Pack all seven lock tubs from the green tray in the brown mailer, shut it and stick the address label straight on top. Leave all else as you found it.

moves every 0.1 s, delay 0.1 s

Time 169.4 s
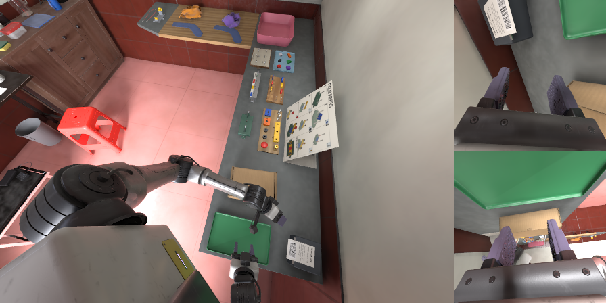C565 R515686226509579561401500515050e520647117 L555685252563569464453571553059e449654298

R493505479 L512509459492483500500
R493505481 L511510459492483500495e500514440
R495504485 L511510461493484500500e501510441
R496504489 L510509467494485500495e501506445
R498502494 L506506479496491500500
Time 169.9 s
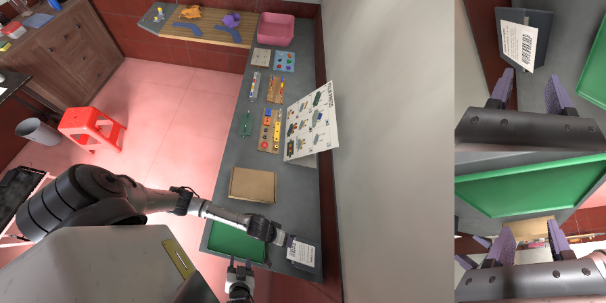C565 R511688216509579561401500515050e518640107 L561690231572565474440576526049e449663267

L501502493499497500495
hold
R500500501 L500500502500500500495
hold
L502502499
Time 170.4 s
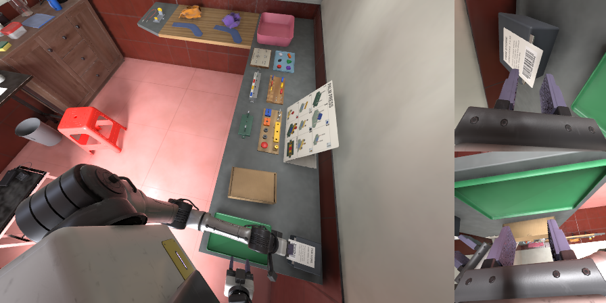C565 R511689214509579561401500515050e518639106 L562691225574564478438577518034e449663258

L507507498
L512510497
L515509496
L515504495500500500497
L511497497500500501497
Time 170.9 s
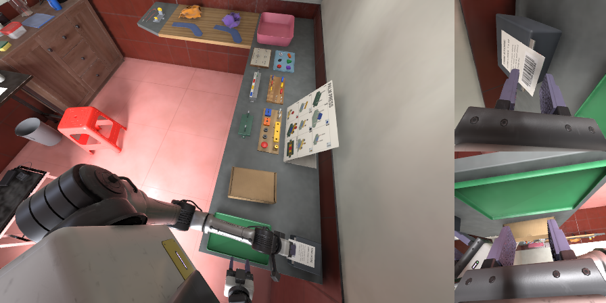C565 R511689214509579561401500515050e518638106 L566694224574564478439577518034e454663256

L507493498
L504494499
L504497499500500499469
hold
hold
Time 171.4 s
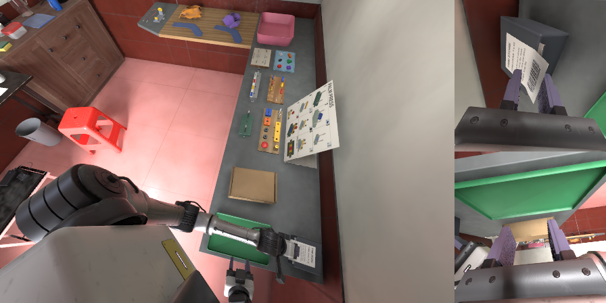C565 R511689214509579561401500515050e518638106 L569693223573565478438576519023e457662255

hold
hold
hold
hold
hold
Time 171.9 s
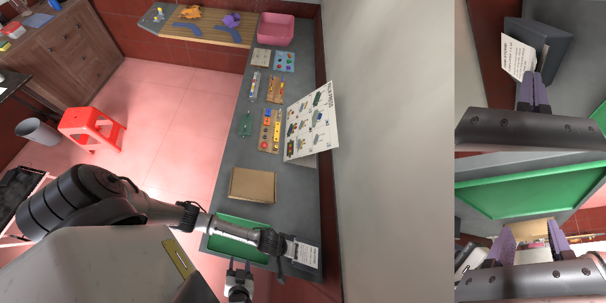C565 R511689214509579561401500515050e518638106 L570692223574564478439577518000e457662255

L498494501
L498484501
L500471500
L499464501e503499502
L496459507e502499507
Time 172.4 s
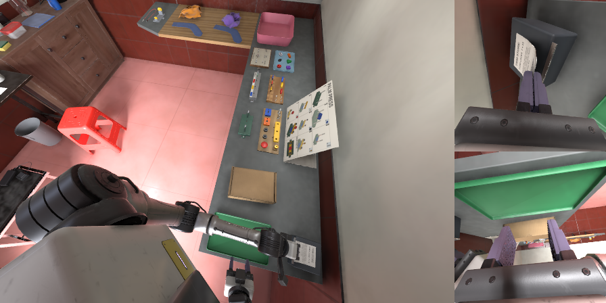C565 R511689214509579561401500515050e518638106 L570686223573564478438577518000e457662255

L492460516500499500500e499500511
L485474530500498500500e488502519
L479491542500497500500e478503527
L475501549500497500500e472502531
L475503550500497500500e471501532
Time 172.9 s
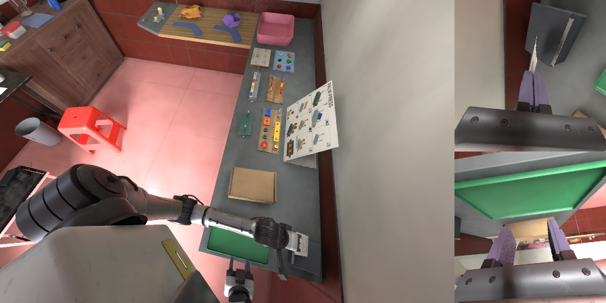C565 R511689214509579561401500515050e518638106 L564671234574564480438576517000e453663263

L476502548500497500500e471499532
L475502548500497500500e471497532
L475502548500497500500e470494532
L475502548
L476501548500497500500
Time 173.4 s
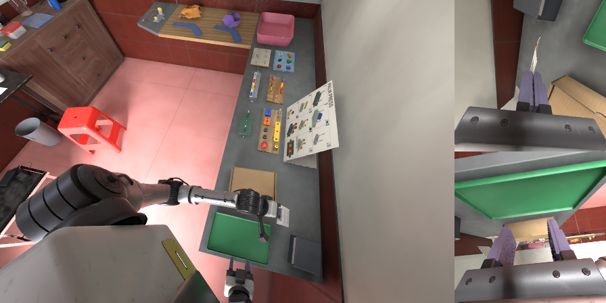C565 R511689214509579561401500515050e518638106 L551672260575565484437576513000e438661280

L475502548501497500500
L475502547500497500500
L475502547500497500500
L478502543e474483527
L481502536500498500500e478483524
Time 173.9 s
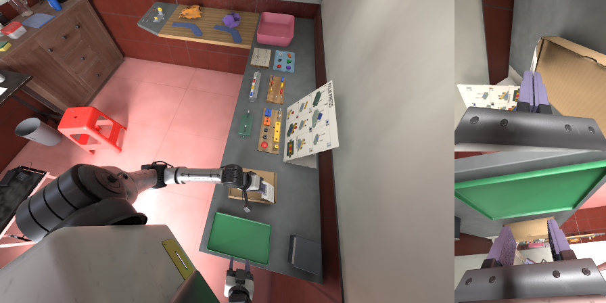C565 R511689214509579561401500515050e518638106 L538672285575564487436576510000e422655295

L489501522
hold
L501500500
hold
L499501501
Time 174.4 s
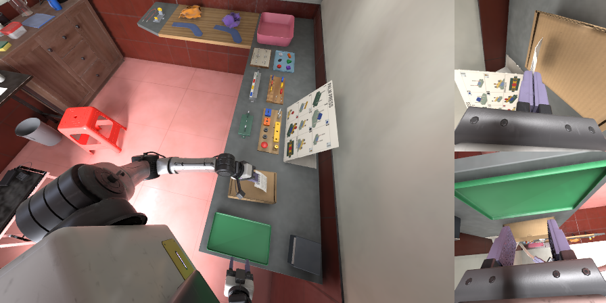C565 R511689214509579561401500515050e518638106 L532673295576564488436576509000e416650302

L497507501
L494514501500501500500
L488517501
L483517503
L483519503
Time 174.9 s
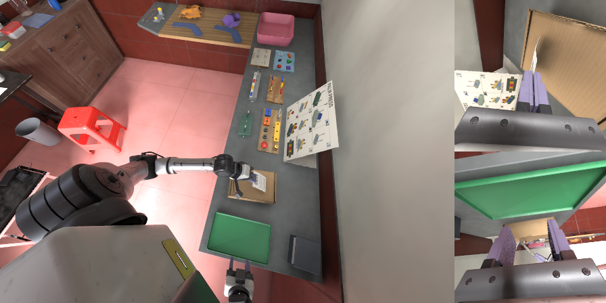C565 R511689214509579561401500515050e518638106 L530677296576564488436576510000e413650301

L486520502
L490520501
L493520501
L496517500
L498513500
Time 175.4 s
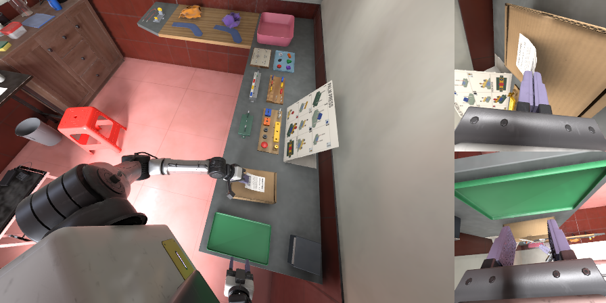C565 R511689214509579561401500515050e518638106 L523688297576564488436577510000e407648300

L499508500
L500504500500500500512
hold
hold
hold
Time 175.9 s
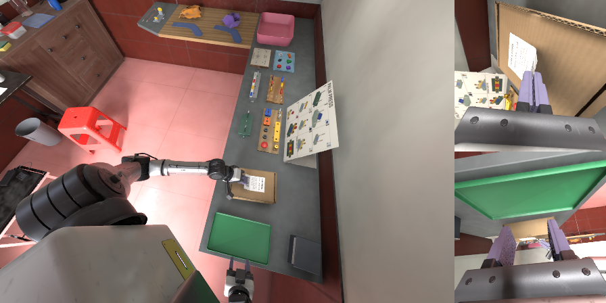C565 R511689214509579561401500515050e518638106 L523692297576564488436577510006e407648300

L499499500
L493496501
L486493502
L483492503
L485493502
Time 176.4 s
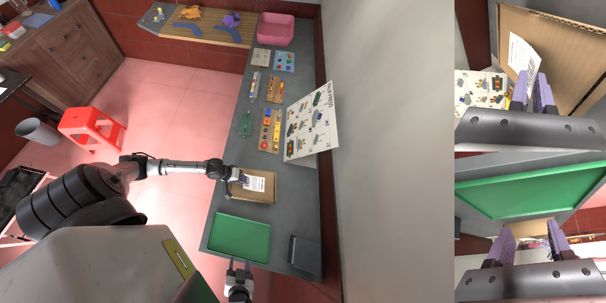C565 R511689214509579561401500515050e518638106 L520690297576564488436577510012e404647300

L491496501
L497498500
hold
hold
L505503500501500506488
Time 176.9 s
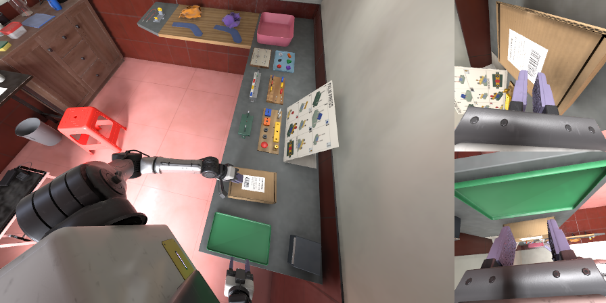C565 R511689214509579561401500515050e518638106 L516688298576564488436577510012e400644301

L510505499502499512500
L515506498502499516500
L516508498502499518500
L517511498502500515500
L518513497502500510500
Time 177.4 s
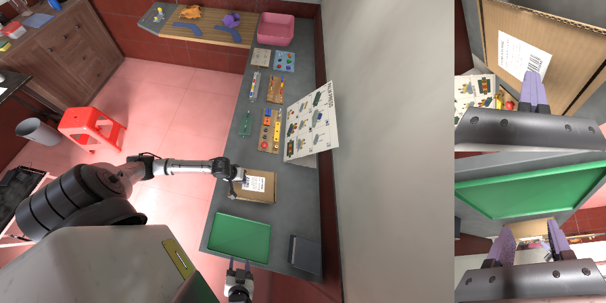C565 R511689214509579561401500515050e518638106 L522691297558581491420559511000e411649301

L511514497501500506500
L504512499
L499508501
L499504501
L499500501
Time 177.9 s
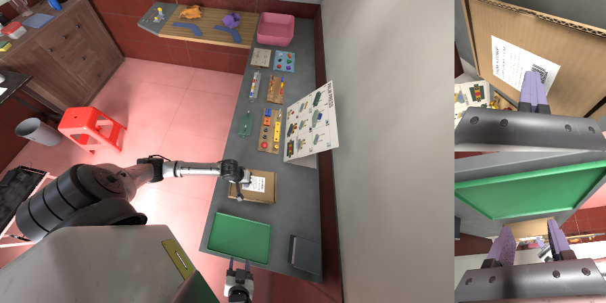C565 R511689214509579561401500515050e518638106 L526696296553585492416553512000e420652299

L501495500e501498505
L508493499
L517493498
L523498496
L522503497
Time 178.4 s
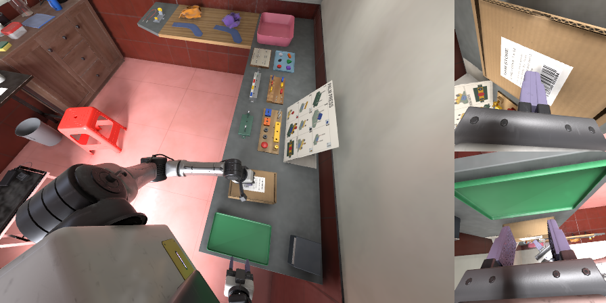C565 R511689214509579561401500515050e518638106 L530693296552585492416553512000e423653300

L513508498
L504509500
L499507500
hold
L499500500
L500495500
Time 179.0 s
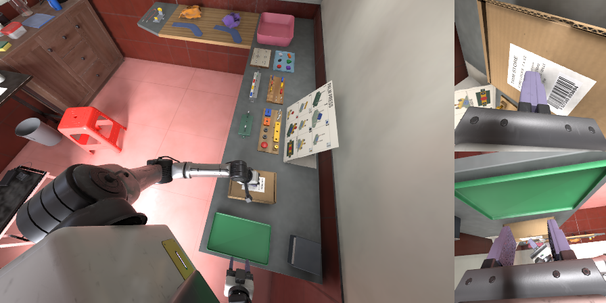C565 R511689214509579561401500515050e518638106 L535696295553585492416553512000e429654299

L508492499500500500500
L517493498
L523498496
L522503496
L513508498
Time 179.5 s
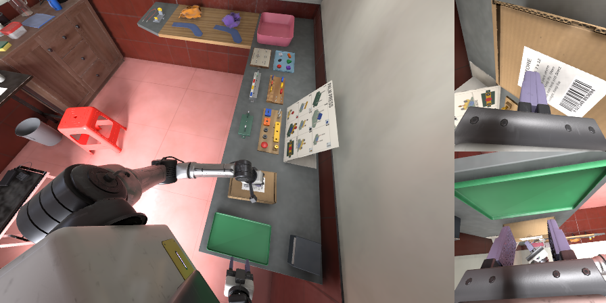C565 R511689214509579561401500515050e518638106 L541693294553585492416553512000e435655298

L504510500
L500507500
L499504500
L499500500
L499496500
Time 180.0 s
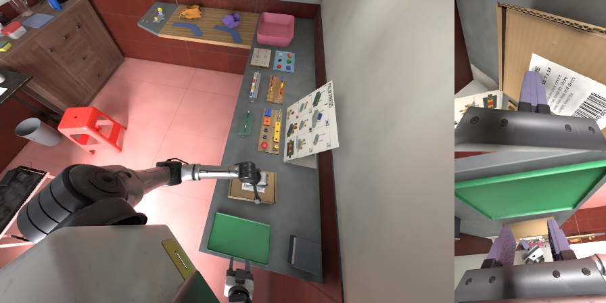C565 R511689214509579561401500515050e518638106 L545696294553584492416553512000e438655297

L499495500
hold
hold
hold
L498485500500500500540
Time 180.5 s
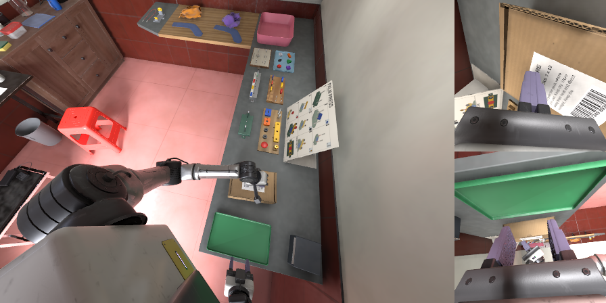C565 R511689214509579561401500515050e518638106 L544694294552585492416553512000e438655297

L495470501500500500540e496495511
L489459502500500500540
L484456503500500500540
L483460502500500500540
L486469502500500500540
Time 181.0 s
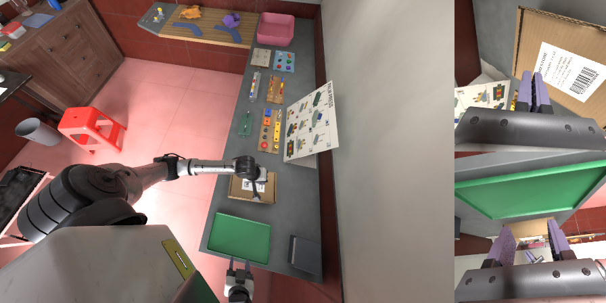C565 R511689214509579561401500515050e518638106 L540679295553585492416553512008e435653302

R500500500 L493482501500500500540
L498493501500500500534
hold
hold
hold
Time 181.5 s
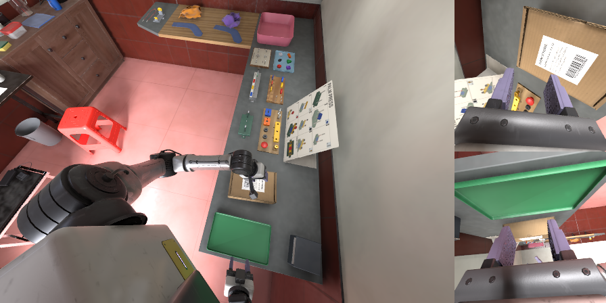C565 R511689214509579561401500515050e518638106 L536670295553585493416553512053e433651305

hold
hold
hold
hold
hold
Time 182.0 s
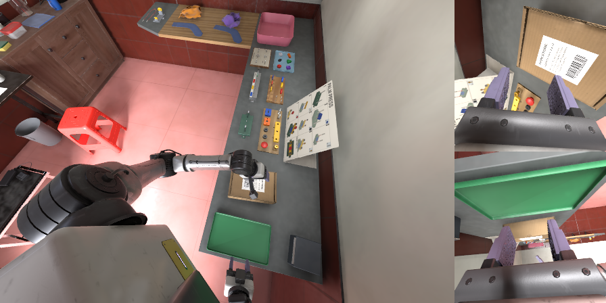C565 R511689214509579561401500515050e518638106 L536670295553585493416553512060e433651305

hold
hold
hold
hold
hold
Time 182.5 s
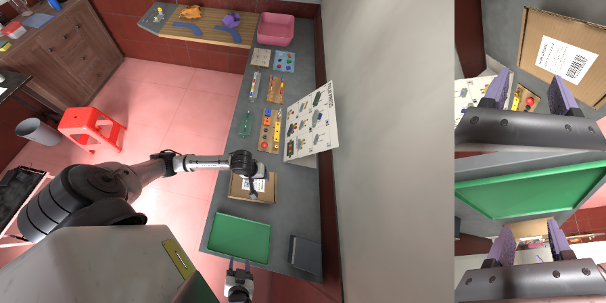C565 R511689214509579561401500515050e518638106 L536670295553585493416553512060e433651305

done
